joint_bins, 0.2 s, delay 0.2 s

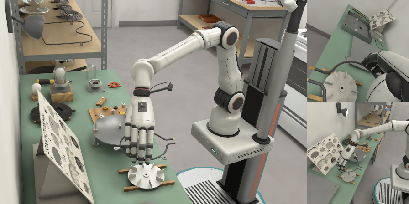R joints -5 13 97 22 66 -97, 617 175 129, 0 1 -100, 43 90 1, 136, tips 22 -33 165, 30 168 164, 6 168 166, -18 164 164, -40 159 137. Torso joints 385. Base. Camera 1146 1112 919, -44 -76 -48, -88 47 8

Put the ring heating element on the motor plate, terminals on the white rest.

146 129 124 124 144 108 255 128 128 128 128 128 128 128 128 128 128 128 128 128 128 128 128 128 128 128
